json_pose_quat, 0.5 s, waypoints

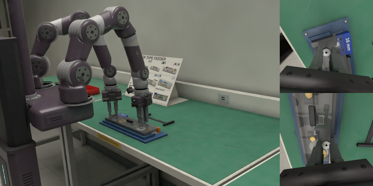R 394 -155 54, 0 0 -100, 98 20 0, 20. L 356 41 53, 0 1 -100, 88 -47 -1, 21. Base. Camera -441 -1244 527, 59 77 -24, 78 -62 -6
{"right": {"position": [0.394, -0.155, 0.054], "rotation": [0.000, -0.631, -0.776, 0.001], "gripper": 0.020}, "left": {"position": [0.356, 0.041, 0.053], "rotation": [0.004, -0.856, -0.517, 0.000], "gripper": 0.021}, "base": [0.000, 0.000, 0.000]}

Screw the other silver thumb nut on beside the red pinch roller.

{"right": {"rotation": [0.001, -0.945, -0.326, 0.001], "gripper": 0.000}, "left": {"position": [0.356, 0.041, 0.055], "rotation": [0.003, -1.000, -0.027, 0.004], "gripper": 0.011}}
